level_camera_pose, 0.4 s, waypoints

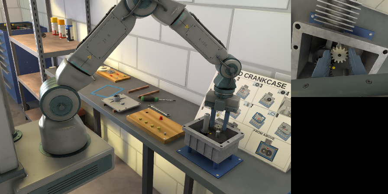R 276 457 796, 0 100 0, 88 0 -48, 33. Base. Camera 582, 1 40 92, 100 -2 0
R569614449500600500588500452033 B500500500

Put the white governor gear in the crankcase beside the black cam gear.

R569617449500600500588500452025
